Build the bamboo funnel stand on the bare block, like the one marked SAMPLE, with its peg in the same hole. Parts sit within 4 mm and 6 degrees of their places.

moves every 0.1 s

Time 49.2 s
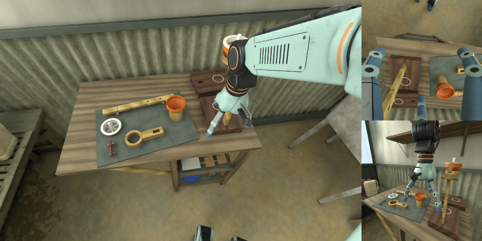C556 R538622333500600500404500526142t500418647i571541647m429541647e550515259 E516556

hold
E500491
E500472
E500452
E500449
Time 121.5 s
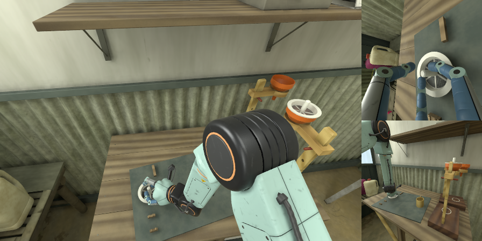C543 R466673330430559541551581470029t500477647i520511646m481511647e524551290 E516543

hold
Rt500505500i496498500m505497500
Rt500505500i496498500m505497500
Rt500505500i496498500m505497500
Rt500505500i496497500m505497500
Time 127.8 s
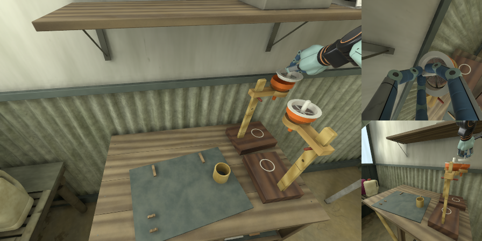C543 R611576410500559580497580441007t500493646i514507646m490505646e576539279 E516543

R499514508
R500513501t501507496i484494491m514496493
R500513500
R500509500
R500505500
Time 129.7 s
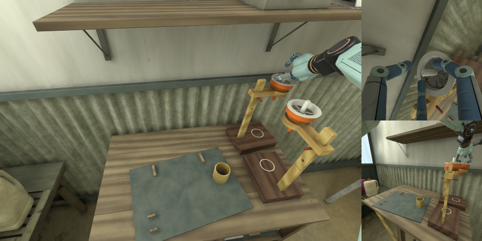C543 R610584412500559581497581441046t500469647i528516646m473515646e576541281 E516543

Ri498499500
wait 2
R500493493
R499484485
R499474476
R500469470
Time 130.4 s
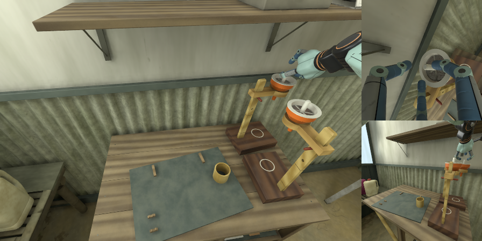C543 R610577406501559581497581442046t500469647i527515646m473516646e575535276 E516543

R500466467
R500466468
R499471473
R500479480
R500489489
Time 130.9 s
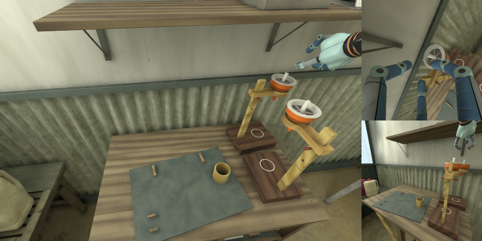C543 R610561391500558581497581442046t500469647i527515646m473516646e571524262 E516543

R500497497
hold
hold
hold
hold
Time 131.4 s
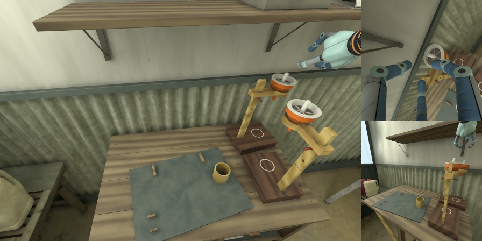C543 R610560390500559581497581441046t500469647i527515646m473516646e571524261 E516543

hold
hold
hold
hold
hold
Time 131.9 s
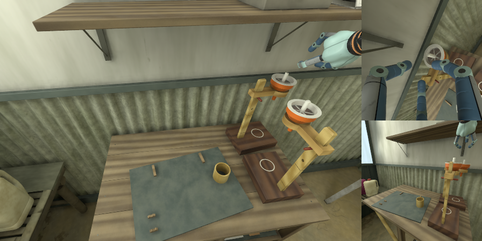C543 R610560390500559581497581441046t500469647i527515646m473516646e571524261 E516543

done
